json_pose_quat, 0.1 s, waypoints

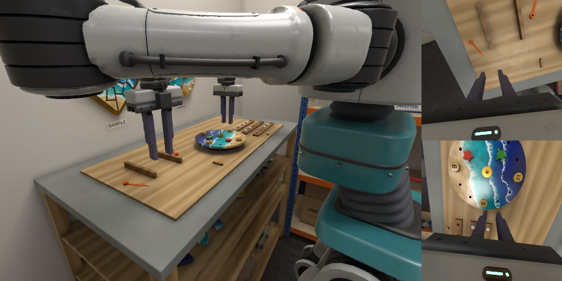R 559 -185 85, 1 1 -100, 99 16 1, 26. L 419 284 121, 0 0 -100, -2 -100 0, 37. Base. Camera -15 566 334, 63 -69 -35, -75 -67 -2
{"right": {"position": [0.559, -0.185, 0.085], "rotation": [0.000, 0.650, 0.760, 0.005], "gripper": 0.026}, "left": {"position": [0.419, 0.284, 0.121], "rotation": [0.000, 1.000, -0.008, 0.001], "gripper": 0.037}, "base": [0.000, 0.000, 0.000]}

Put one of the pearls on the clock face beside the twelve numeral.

{"right": {"position": [0.567, -0.235, 0.074], "rotation": [0.003, 0.655, 0.756, 0.002]}, "left": {"position": [0.419, 0.285, 0.121], "rotation": [0.000, 1.000, -0.006, 0.001]}}
